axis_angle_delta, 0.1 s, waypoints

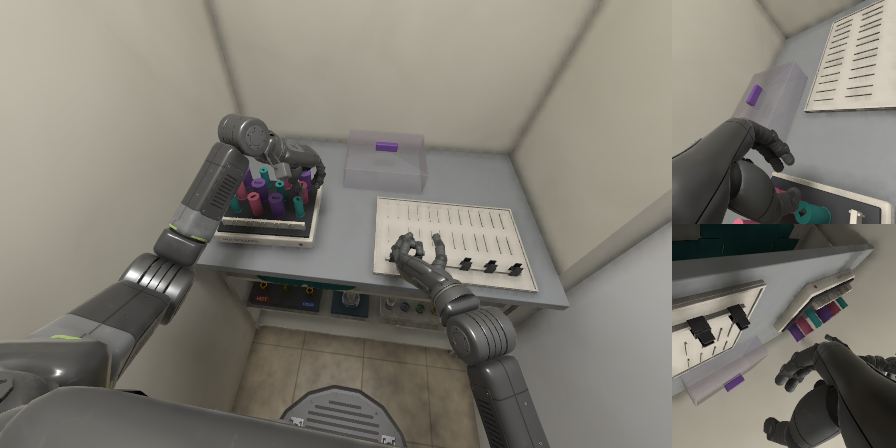R 433 -112 161, 99 -13 0, 12 90 -42, 37, tips 15 20 124, 23 73 126, 7 73 125, -10 40 66, -21 39 60. L 559 162 156, 7 -2 -100, -71 71 -7, 25, tips 15 -27 124, 23 -67 125, 6 -67 125, -10 -41 59, -22 -40 54. Base. Head 9 51. Camera 66 13 642, 62 10 -78, 16 -99 0

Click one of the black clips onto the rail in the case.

right position: 0.0 0.0 0.1; rotation: 0.11 -0.34 0.94 0.6; gripper: 3.9; thumb: 0.0 0.0 0.0; index: 0.0 0.2 0.0; middle: 0.0 0.0 0.0; ring: 0.0 0.0 0.0; little: 0.0 0.0 -0.1
left position: 0.1 -1.6 0.7; rotation: 0.04 -0.31 0.95 3.9; gripper: 2.6; thumb: 0.0 0.1 0.0; index: 0.0 -0.1 0.0; middle: 0.1 0.0 0.0; ring: 0.0 0.1 0.6; little: 0.1 0.0 0.4
base: 0.0 0.1 0.0
head: -0.2 0.0
